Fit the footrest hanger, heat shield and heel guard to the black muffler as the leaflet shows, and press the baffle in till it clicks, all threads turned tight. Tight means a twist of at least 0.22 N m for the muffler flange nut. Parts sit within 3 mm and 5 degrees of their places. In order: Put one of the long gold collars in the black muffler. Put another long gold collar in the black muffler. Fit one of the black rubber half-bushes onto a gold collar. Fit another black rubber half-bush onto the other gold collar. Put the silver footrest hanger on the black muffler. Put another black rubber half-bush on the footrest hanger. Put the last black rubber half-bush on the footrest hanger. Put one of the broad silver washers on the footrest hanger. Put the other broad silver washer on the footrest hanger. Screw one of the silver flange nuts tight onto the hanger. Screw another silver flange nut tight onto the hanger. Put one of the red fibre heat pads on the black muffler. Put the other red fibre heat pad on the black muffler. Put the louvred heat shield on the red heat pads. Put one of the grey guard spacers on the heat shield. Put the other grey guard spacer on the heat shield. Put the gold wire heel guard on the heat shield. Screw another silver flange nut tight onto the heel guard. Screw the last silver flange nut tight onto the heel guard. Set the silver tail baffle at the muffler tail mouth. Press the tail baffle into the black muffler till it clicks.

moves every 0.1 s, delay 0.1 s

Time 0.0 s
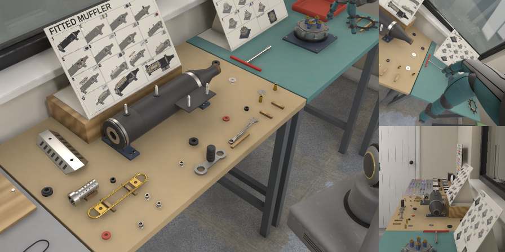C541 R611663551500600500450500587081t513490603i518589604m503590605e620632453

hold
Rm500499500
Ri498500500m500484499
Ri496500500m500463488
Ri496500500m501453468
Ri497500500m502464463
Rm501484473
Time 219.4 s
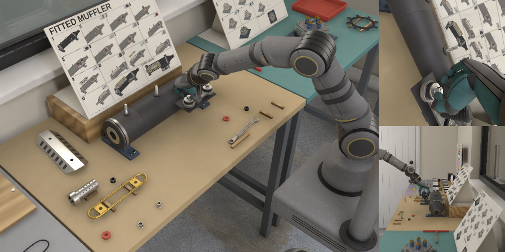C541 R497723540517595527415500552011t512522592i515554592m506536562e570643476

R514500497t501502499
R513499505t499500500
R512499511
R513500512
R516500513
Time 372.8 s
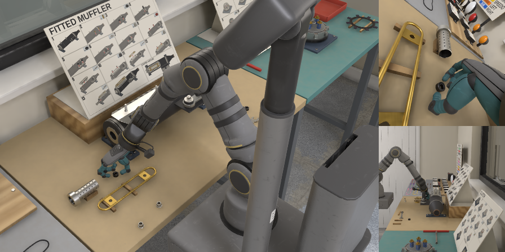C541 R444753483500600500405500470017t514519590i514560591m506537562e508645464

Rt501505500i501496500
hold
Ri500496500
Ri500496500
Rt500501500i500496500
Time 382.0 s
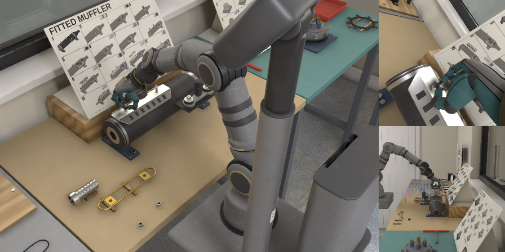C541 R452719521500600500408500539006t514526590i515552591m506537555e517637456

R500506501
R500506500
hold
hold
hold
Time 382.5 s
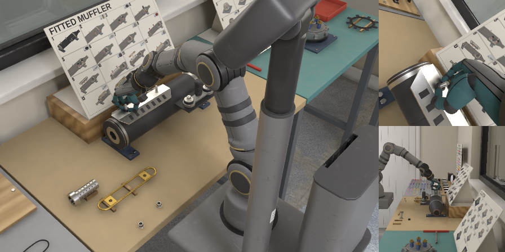C541 R452721521500600500408500539006t514526590i515552591m506537555e517638457

Rt500501500i500499500
Rt500499500i500501500
hold
Rt500498500i500502500
Rt500497500i500503500
Rt499496500i499504500
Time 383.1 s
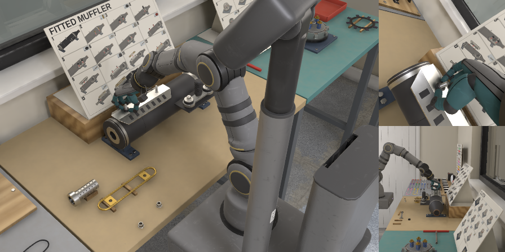C541 R452721521500600500408500539008t514525590i515553590m506537555e517638457

Rt500493501i499507501m500500503
R500500501t500493501i499507501m500500505
Rt500494501i499507501m500500505
Ri499505501m499500506
Ri499504501m499500503
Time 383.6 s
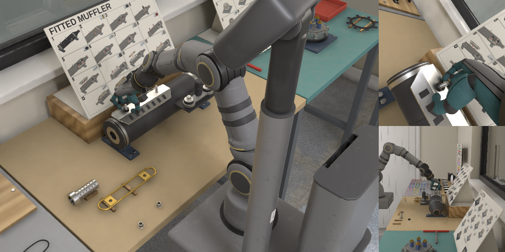C541 R452721521500600500408500539020t514517590i514561591m506536560e517638457

Rt500501500i500500501
R500491501t500504499i501495499m500500498
R501475501m501500497
R513469506499505500500
R531474513500511500500t500502500i500498500m500500497
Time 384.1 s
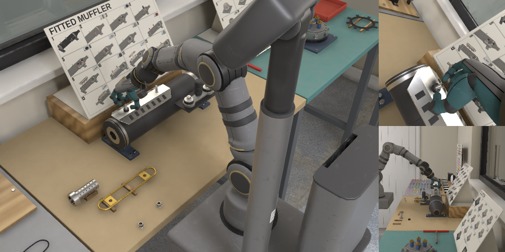C541 R452716522500600500408500539016t514519590i514559591m505536560e517637456

R548485520500517500500t500499501i499502501m500500503
R556492523500520500500
R558495524500521500500
R558497524500521500500
R558497524500520499500
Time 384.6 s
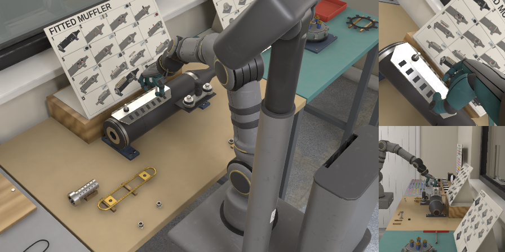C541 R474710530500600500422500563017t514519590i514560592m506536562e525634451

R559497525499520499500
R558497525500521499500
R558497524500521500500
R558498524500521500500
R558499524500521500500
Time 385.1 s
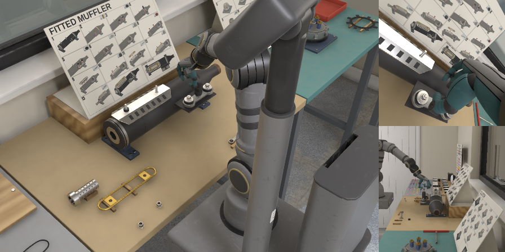C541 R501709541500600500446500584017t514519590i514561592m506536563e530632450

R556509523500520499500
R551522521500518499500e493506518
R547534520500516499500
R544540519500516499500
R543542518500516499500
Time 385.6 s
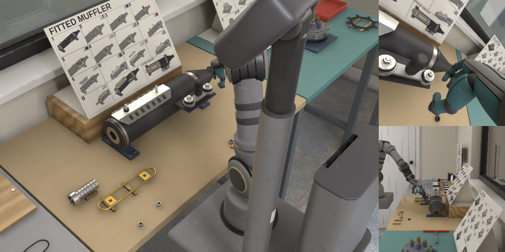C541 R525717551500600499473501596017t514519590i514561592m506536563e529634456

R543543517501515500500
R542543517501515500500
R542543517501515500500
R537538515500513499500
R531531512500511499500
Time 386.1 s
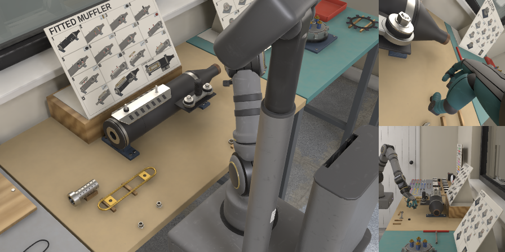C541 R544737558500600500496500600018t514519590i514561592m506536563e531642471

R520520508500508500500
R510510504
hold
hold
hold
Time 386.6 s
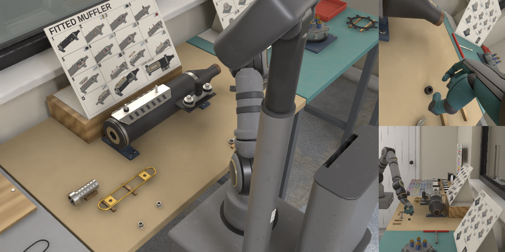C541 R551744561500600499505501600018t514519590i514561592m506536563e534647478

R499500500
R499502500
R499511501
R499520501
R499524501e516509510
R499521501e516508509
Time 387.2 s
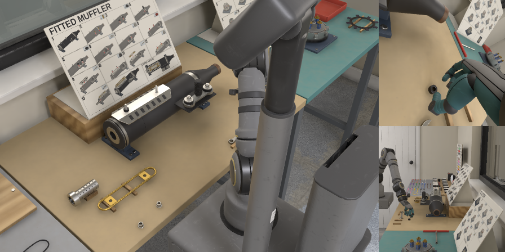C541 R551748561500600499505501600018t514519590i514561592m506536563e536648479

R499512500e511505505
R500505500e506502502
Re502501500
Rt500503500i500497500
Rt501505500i501495500
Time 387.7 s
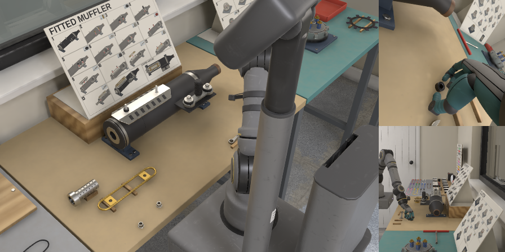C541 R551753561500600500505500600017t514519590i514561591m506536563e540650481

hold
Ri501495500
Ri500495500
Rt500501500i500495500
Rt500502500i500495500
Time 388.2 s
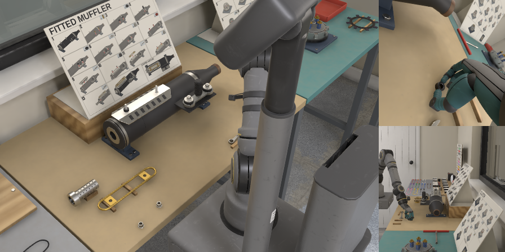C541 R551753561500600500505500600009t515524590i515553591m506536563e540650481

Rt500503500i501495500
Rt500500499i500499499
Rt500502498i500498498m500500498
Rm500500497
Rt500504499i500497499
Rm500500497
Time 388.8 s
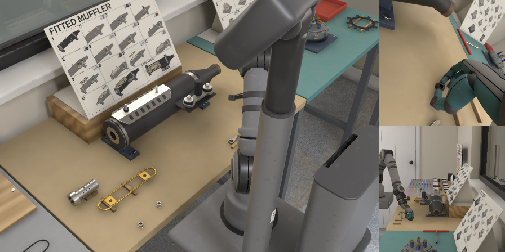C541 R551753561500600500505500600006t515525590i515551591m506537560e540650481

Rm500500497
Ri501496499
Rm500500497
hold
hold
R499501500
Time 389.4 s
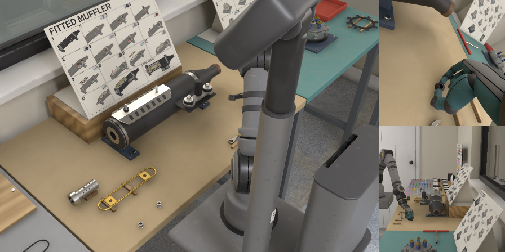C541 R551753561500600500505500600006t514525590i515550592m506537556e540650481

hold
hold
hold
R497491500500499500500
R493480499500498500500
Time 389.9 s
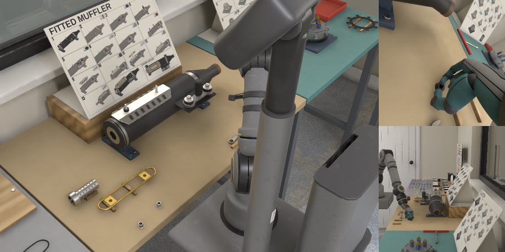C541 R551753561500600500505500600006t514525590i515550592m506537555e541650481

R480468497500495500500
R468461493500492500500
R459456492500489500500
R456455491500488500500
R456455491500488500500
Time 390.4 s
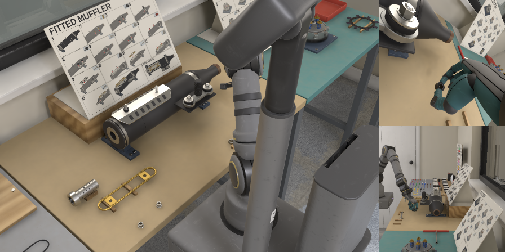C541 R539737559500600500494500600006t514525590i515550592m506537555e531644474

R456455490500489500500
R456455490499489500500
R455455491499488500500
R455456491499488500500
R454457491500488500500
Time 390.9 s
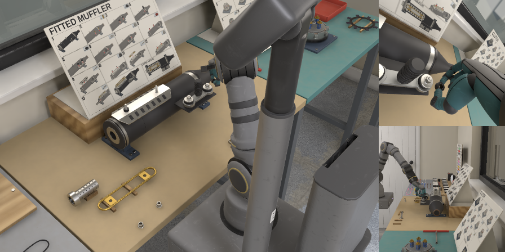C541 R519717555500600500476500597006t514525590i515550592m506537555e525637460

R452463491500488500500
R449472490500487500500
R446491489500486500500
R443508488500485500500t501503499m500501499
R443520488500485500500
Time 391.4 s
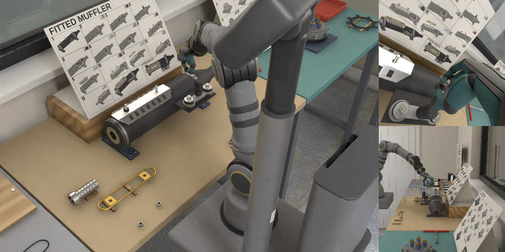C541 R496705550500600500457500590006t514525590i515550592m506537555e524635454

R445523489499485501500
R454520491500488501500
R466514493500491501500
R481508496500495500500
R492503498
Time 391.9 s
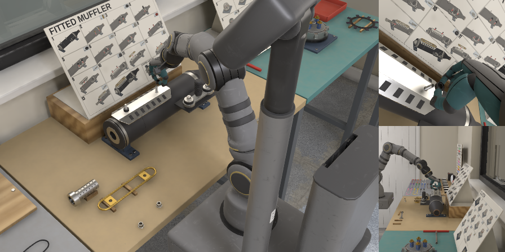C541 R475713546500600500441500580007t515525590i515550592m506538555e517638457

R498501500500499500500
hold
hold
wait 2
R500501501
R500504501
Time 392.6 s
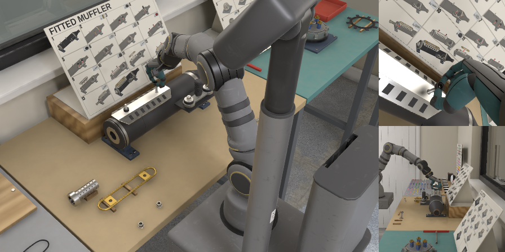C541 R474714546500600500440500580007t515525590i515550592m506538555e516638458

R500506501
R501507500
R501507500e496501500
R500507500
R500507500
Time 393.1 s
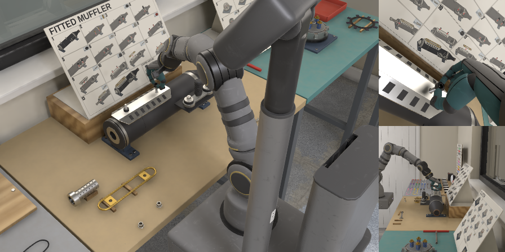C541 R474716546500600500440500580006t515525590i515550592m506538555e516639459

R500506500
R500506501
R500506501
R500507501
R500507500
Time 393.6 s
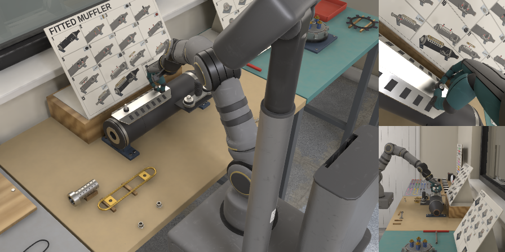C541 R474719546500600500440500580006t515525590i515550592m506538555e515640459

R500507500
hold
hold
Rt501502499i500497498
Rt500501500i500498499
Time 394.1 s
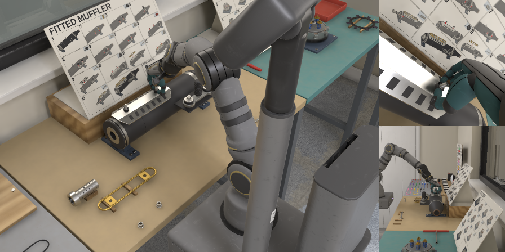C541 R474721546500600500440500580006t515525590i516550591m506538555e515640460

Rt499500500i500500501
Rt499499500i500501500
Rt500498500i500502500
Rt500497500i500503500
Rt500496500i500504500
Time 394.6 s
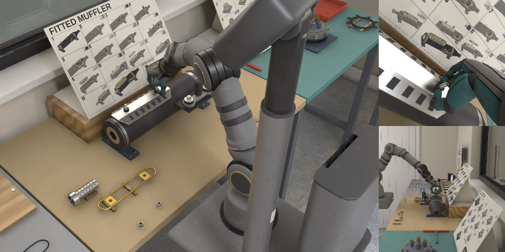C541 R474721546500600500440500580008t515524590i515551591m506538555e515640460

Rt499492500i499510500m500499503
Rt498492501i498511501m500500505
Rt498493501i498510501m500499506
Ri499503501m500500505
Ri500498500
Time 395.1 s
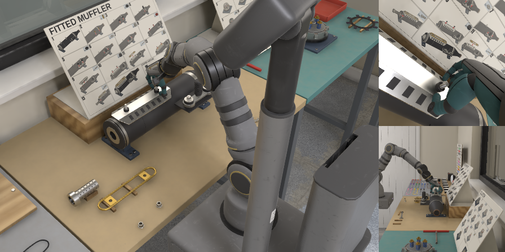C541 R474721546500600500440500580021t513516590i514563592m506537559e515640460

R500500501t500499500
Rt500502500
Ri500501500
R500493501t499497500i499505500
R500482500t499497500i500502500
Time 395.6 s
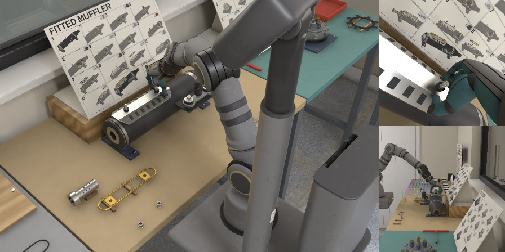C541 R474721546500600500440500580022t513515591i514562592m506537562e515640460

R500475500t500494501i499506500
R500475500t500497500i499505500
R500481501
hold
Ri500501500
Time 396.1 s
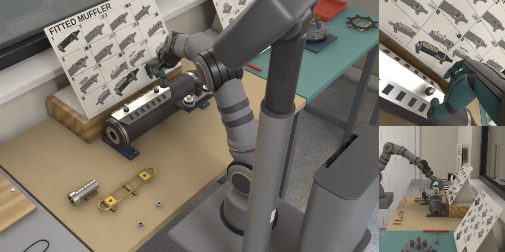C541 R474712546500600500440500580031t512510591i513569592m506537562e516638457

hold
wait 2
B499495500
B497483500
B494468500
B492455500
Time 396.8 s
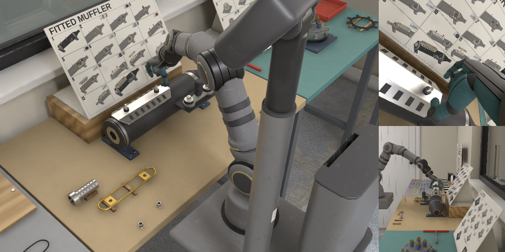C541 R476712547501600500440500580031t512510591i513569592m506537562e518638459

B491449500
B492451500
B493458500
B495470500
B497486500
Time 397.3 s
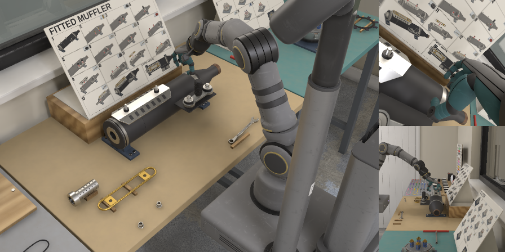C541 R497712563500600500440500580031t512510591i513569592m506537562e538638474

hold
hold
hold
hold
hold
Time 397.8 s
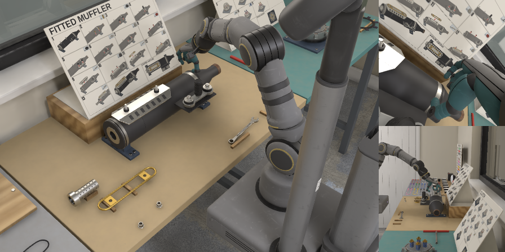C541 R499712565500600500440500580031t512510591i513569592m506537562e541638476

hold
R493498485500499500500
R486496468
R479497453500498500500
R476502446500497500500
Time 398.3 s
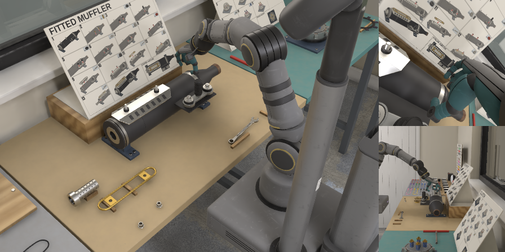C541 R497711560500600500439500579031t512510591i513569592m506537562e542637473

R475508444500497500500
R474513443499497500500
R475518444499497500500
R475521444499497500500
R475522444500497500500
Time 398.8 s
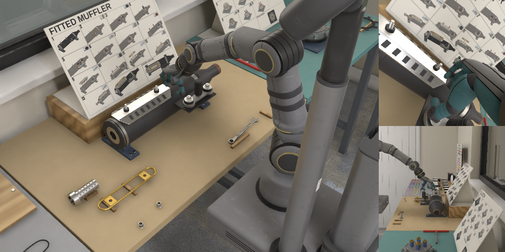C541 R486715535500600500436500577031t512510591i513569592m506537562e548633462

R475522444500497500500
R475522444499497500500
R475522445499497500500
R476522445499497500500
R476521445
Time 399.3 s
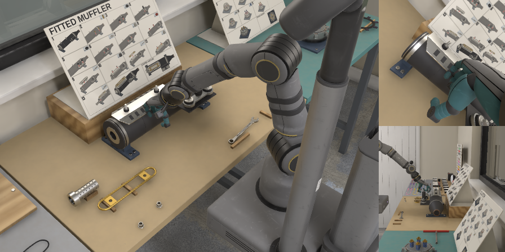C541 R474726510501600500432500573031t512510591i513569592m506537562e545633455

R476522444500498501500
R476522445500497501500
R476522445
R476521447499497500500
R479519452499497500500
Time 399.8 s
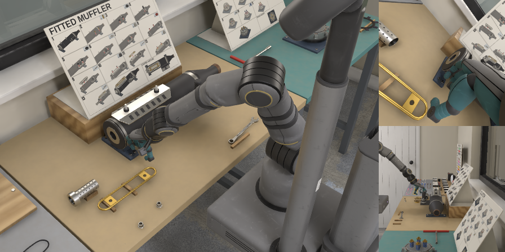C541 R463736484500600501429500571031t512510591i513569592m506537562e536638440

R483516460
R489510475
hold
hold
hold
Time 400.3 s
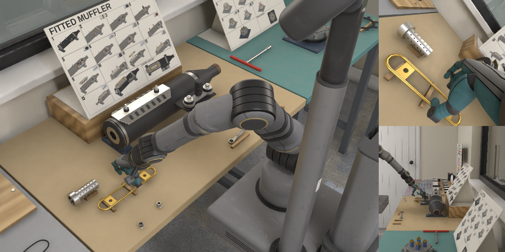C541 R456742469500600500427500569031t512510591i513569592m506537562e531643431

hold
hold
R501499502
hold
R501499502
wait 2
R501510501
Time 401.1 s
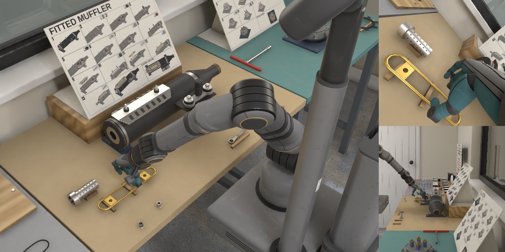C541 R456742469500600500427500569031t512510591i513569592m506537562e531643431

R501520501
R500525501
R500522502
R501514502
R501506501
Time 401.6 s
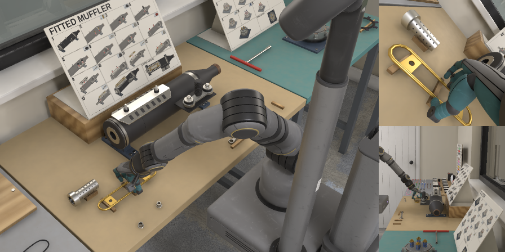C541 R456750469500600500427500569031t512510591i513569592m506537562e527647428

hold
Rt501502500
Rt501505500
hold
Rt501505500
hold
Ri500495499
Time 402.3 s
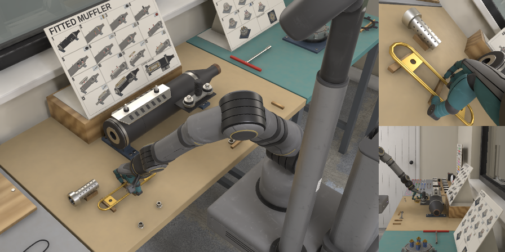C541 R456751469500600500427500569028t513513591i513570591m506537562e526648428

Rm500500498
Rm500500497
hold
Rm500500498
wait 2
R501500501
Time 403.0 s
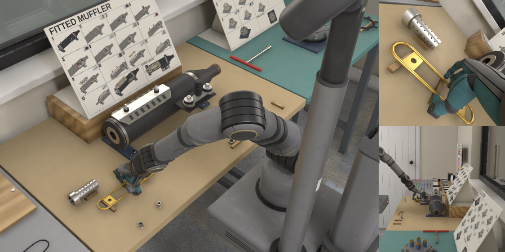C541 R456751469500600500427500569025t513515590i513569591m506537558e526648428

R501499501
Rt500502500
R501499500
Rt500502499i500497500
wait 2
Rt500502500i500497500
hold
Rt500503500
Rt501504499i501496499m500500499
R500500501i501495499
R498500499t501505499i501494499m500500498
